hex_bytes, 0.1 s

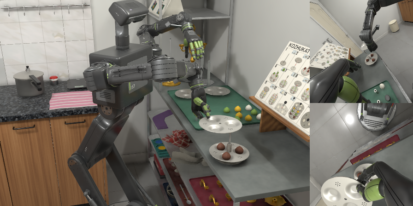R 217 605 1339, 48 35 -81, -23 93 27, 0, tips 16 43 122, 23 55 124, 6 56 124, -10 42 56, -22 42 51. L 181 446 1749, 5 98 -17, -30 18 94, 96, tips 15 12 123, 21 -106 124, 4 -106 125, -13 -107 122, -28 -104 102. Base. Camera 800, 0 37 93, 100 1 0

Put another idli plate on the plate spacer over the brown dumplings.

7057F17D08017807CCFFF800800800800800800800800800800800800800800800800800800800800800000800800800800800800800800800800800800800800800800800800
